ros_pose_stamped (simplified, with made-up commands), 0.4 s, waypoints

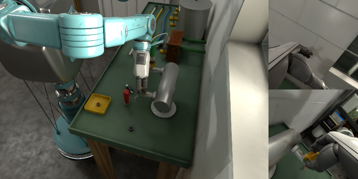R 458 -264 196, 0 0 -100, -14 -99 0, 21, tips 13 28 124, 24 64 125, 6 65 125. L 487 -3 551, 36 -86 -35, -92 -38 -1, 96, tips 15 12 123, 21 -106 124, 4 -106 125. Base. Camera 453 -746 704, -4 68 -74, 100 4 -2
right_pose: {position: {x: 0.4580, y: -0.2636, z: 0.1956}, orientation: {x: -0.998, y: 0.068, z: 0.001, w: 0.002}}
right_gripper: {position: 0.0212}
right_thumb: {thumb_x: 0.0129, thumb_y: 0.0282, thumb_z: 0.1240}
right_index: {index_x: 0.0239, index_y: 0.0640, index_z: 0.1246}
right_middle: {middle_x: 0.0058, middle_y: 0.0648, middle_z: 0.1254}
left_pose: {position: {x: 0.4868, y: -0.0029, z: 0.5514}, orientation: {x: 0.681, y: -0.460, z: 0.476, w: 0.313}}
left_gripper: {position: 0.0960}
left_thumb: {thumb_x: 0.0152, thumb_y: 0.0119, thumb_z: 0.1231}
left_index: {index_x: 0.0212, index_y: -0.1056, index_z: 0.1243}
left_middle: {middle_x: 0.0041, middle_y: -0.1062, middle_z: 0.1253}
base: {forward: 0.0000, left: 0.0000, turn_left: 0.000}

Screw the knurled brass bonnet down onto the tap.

right_pose: {position: {x: 0.4575, y: -0.2644, z: 0.1959}, orientation: {x: -0.992, y: 0.128, z: -0.003, w: 0.000}}
right_gripper: {position: 0.0063}
right_thumb: {thumb_x: 0.0159, thumb_y: 0.0442, thumb_z: 0.1200}
right_index: {index_x: 0.0226, index_y: 0.0570, index_z: 0.1225}
right_middle: {middle_x: 0.0058, middle_y: 0.0569, middle_z: 0.1227}
left_pose: {position: {x: 0.4861, y: -0.0034, z: 0.5509}, orientation: {x: 0.681, y: -0.460, z: 0.476, w: 0.312}}
base: {forward: -0.0001, left: 0.0000, turn_left: 0.000}
